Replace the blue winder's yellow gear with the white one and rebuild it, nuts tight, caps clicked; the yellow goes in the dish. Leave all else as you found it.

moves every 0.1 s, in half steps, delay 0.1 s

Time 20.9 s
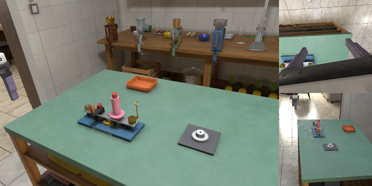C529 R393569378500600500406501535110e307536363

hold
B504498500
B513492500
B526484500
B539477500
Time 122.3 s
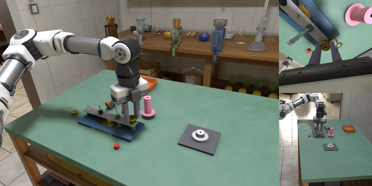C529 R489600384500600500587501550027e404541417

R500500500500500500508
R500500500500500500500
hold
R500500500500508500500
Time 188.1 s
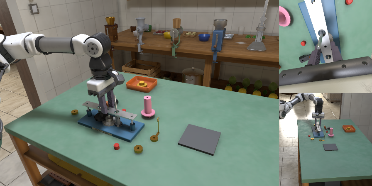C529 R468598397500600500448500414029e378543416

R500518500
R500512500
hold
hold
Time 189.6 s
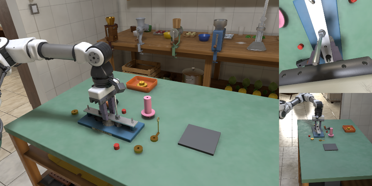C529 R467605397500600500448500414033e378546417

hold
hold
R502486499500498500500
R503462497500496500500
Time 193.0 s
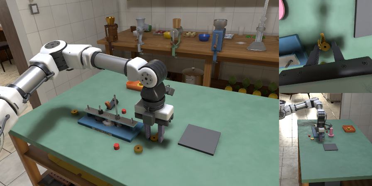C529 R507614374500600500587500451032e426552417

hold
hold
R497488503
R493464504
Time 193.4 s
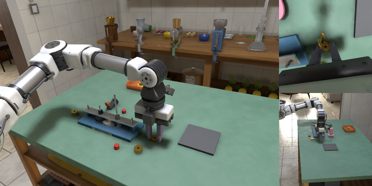C529 R506614374500600500587500451025e426551417

R480438511
R462422519498502501500
R445422530498504501500
R433434538500504500500e424482507
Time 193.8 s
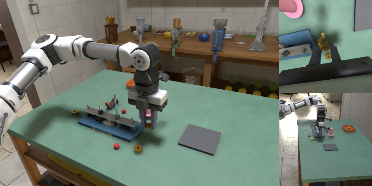C529 R499599378500600500587500450025e417545417

R438460534501504502500
R453498524
R474518515
R490518508500502500500
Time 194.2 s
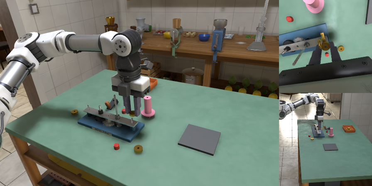C529 R489596384500600500586500449025e405545419

R498510501
R499508498500500500500
R500506500
R501506502
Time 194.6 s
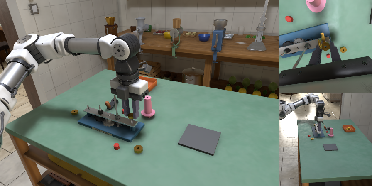C529 R489598384500600500585500448025e405546419

hold
hold
hold
R499500498
hold
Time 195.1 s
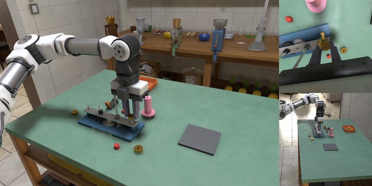C529 R489598384500600500585500448025e405546419

R499502498
R499504498
R500512500
R500518500
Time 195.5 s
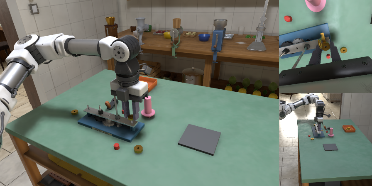C529 R489599384500600500585500448025e405546419

R500518500
hold
hold
hold
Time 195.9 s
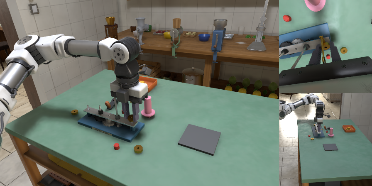C529 R489601384500600501586500448025e405547419

hold
R500504500
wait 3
R499504498
hold
R501504496
hold
R501504497
hold
R502504499
hold
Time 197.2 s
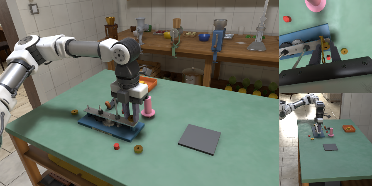C529 R489601384500600500586500448025e405547419

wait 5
R499504498
R500504500
R498504501
hold
R497504497
R499504496
R500504494
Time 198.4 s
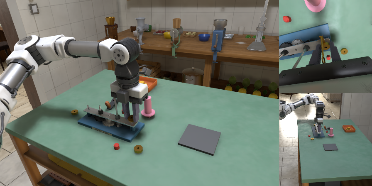C529 R489601384501600500586500448025e405547419

R501504496
R503504497
hold
R504504499
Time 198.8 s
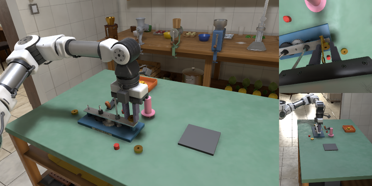C529 R489601384500600501586501448025e405547419

R503504501
hold
hold
R501504497
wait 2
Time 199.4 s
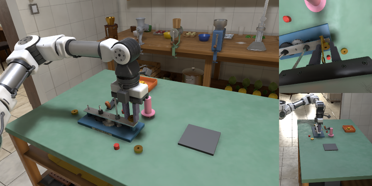C529 R489601384500600500586500448025e405547419

R499504498496500501500
R499502498493500504500
R499502498487500506500
R501502497484500510500
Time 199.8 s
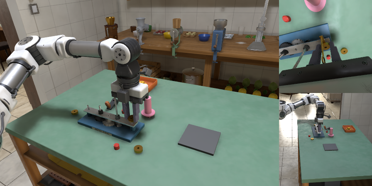C529 R489601384498600497586500448025e406548420

R501502497480500511500
R499502498479500512500
R499502496479500512500
R499500496481500513500
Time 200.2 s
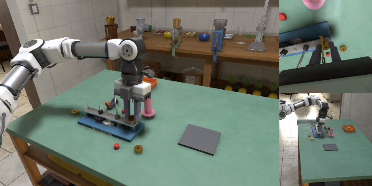C529 R489601384490598483586500448025e408552420

R499500496480502511500
R499500496482502510500
R499500496486500507500
R499502498487500506500
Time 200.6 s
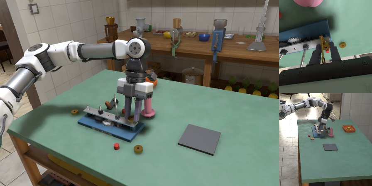C529 R489601384482594471585500448025e411555421

R499502498491500505500
R499504498495500504500
hold
R499504498498500501500
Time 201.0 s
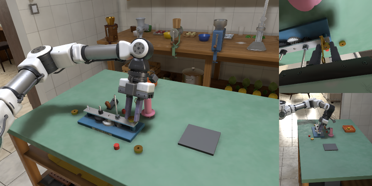C529 R489601384480592466586500448025e412557421

hold
hold
hold
R499502498502500499500
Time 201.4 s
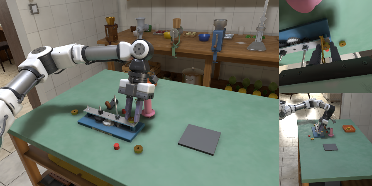C529 R489602384479592466586500448025e412557421

hold
R499502498505500496500
R499504498510500492500
R499502498516500490500
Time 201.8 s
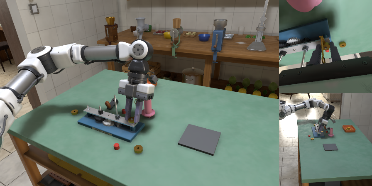C529 R489602384482594470586500448025e410556421

R500502500520500489500
R500502500520500489500
R500502500520500489500e485486499
R500502500519500487500
